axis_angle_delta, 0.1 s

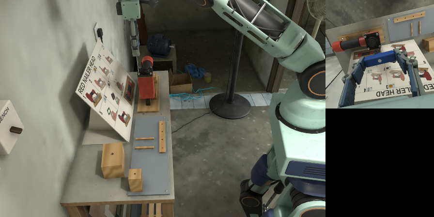R 595 -268 321, 0 -1 -100, -26 97 -1, 75. Base. Camera 293 633 783, 17 -75 -64, -98 -19 -4

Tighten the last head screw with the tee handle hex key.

position: 0.0 -0.1 0.9; rotation: 0.01 0.04 1.00 7.0; gripper: 6.5
base: 0.0 0.0 0.0
